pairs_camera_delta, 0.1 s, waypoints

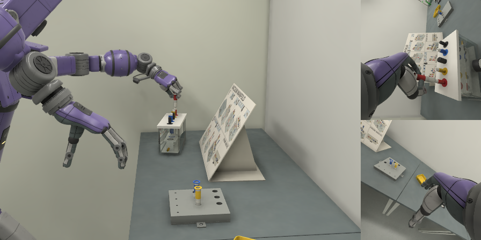R -186 89 830, 2 97 26, 100 -3 5, 96, tips 15 -12 123, 21 106 124, 4 106 125, -13 107 122. L -11 -92 1659, 56 76 33, -48 -3 88, 6, tips 17 -31 106, 18 -61 108, 6 -45 65, -10 -41 60. Base. Camera 537, -2 -97 -26

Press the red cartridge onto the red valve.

R: position x=+2 y=-1 z=+2 rotation rx=-0.1 ry=+0.0 rz=+0.1 | L: position x=+0 y=+18 z=+8 rotation rx=+0.6 ry=+0.0 rz=+1.0 grip=-1 thumb thumb_x=+1 thumb_y=+0 thumb_z=+0 index index_x=+0 index_y=-1 index_z=+0 middle middle_x=+0 middle_y=+2 middle_z=+5 ring ring_x=+0 ring_y=+0 ring_z=+0 | base forward=+1 left=+0 turn_left=+0.0
